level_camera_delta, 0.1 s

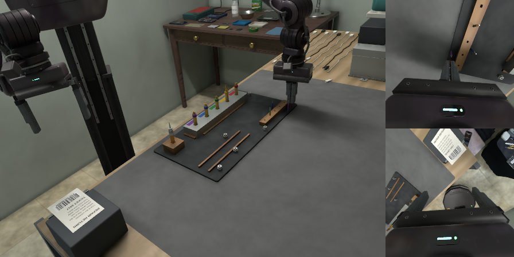R -348 319 594, 12 99 -13, -98 10 -15, 110. L 264 499 893, 0 100 0, -86 0 52, 2. Base. Camera 539, -7 54 84, 99 13 0

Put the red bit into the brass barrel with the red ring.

L496490502500500500499 B500500500
